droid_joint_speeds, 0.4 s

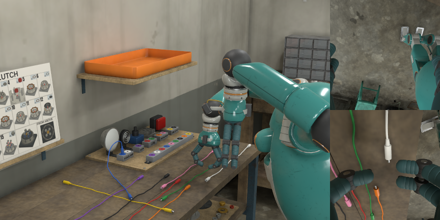R joints 78 70 -66 128 -100 75 93, 385 -163 55, 5 16 -99, -96 30 0, 27, tips 0 -23 130, 12 21 131, -12 21 130. L joints 113 126 -60 134 -50 107 -48, 232 371 325, 0 0 -100, 0 -100 0, 126, tips 0 75 145, 12 -74 147, -12 -74 147. Torso joints 445. Base. Camera 121 1523 752, 24 -93 -26, -97 -25 0

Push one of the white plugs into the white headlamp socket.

[-0.06, 0.00, -0.02, 0.01, -0.07, -0.03, 0.00, 0.78, 0.000, 0.000, 0.000, 0.000, 0.000, 0.000, 0.000, 0.000, 0.000, 0.00, 0.00, 0.00, 0.00, 0.00, 0.00, 0.00, 0.00, 0.000, 0.000, 0.000, 0.000, 0.000, 0.000, 0.000, 0.000, 0.000, 0.000, 0.000, 0.000, 0.000]
